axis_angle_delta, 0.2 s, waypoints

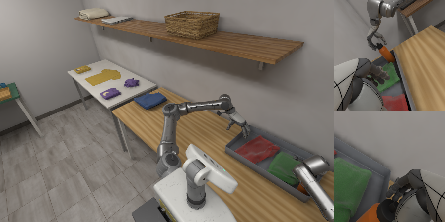R 749 -181 179, 4 0 -100, 99 -9 4, 66, tips 12 10 134, 25 92 136, 6 92 135, -11 93 131. L 642 241 273, 0 0 -100, -26 96 0, 104, tips 9 10 133, 25 -112 135, 6 -113 135, -12 -114 131. Base. Camera -186 -258 1131, 43 69 -58, 81 -58 -9

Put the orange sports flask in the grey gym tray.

right position: 0.0 0.0 2.7; rotation: -0.32 -0.52 0.79 0.6; gripper: 7.2; thumb: -0.1 -0.4 0.0; index: 0.0 0.5 0.0; middle: 0.0 0.5 0.0; ring: 0.0 0.5 0.0
left position: 0.0 0.1 0.0; gripper: 10.3; thumb: 0.0 0.0 0.0; index: 0.0 0.0 0.0; middle: 0.0 -0.1 0.0; ring: 0.0 0.0 0.0
base: 0.0 0.0 0.0
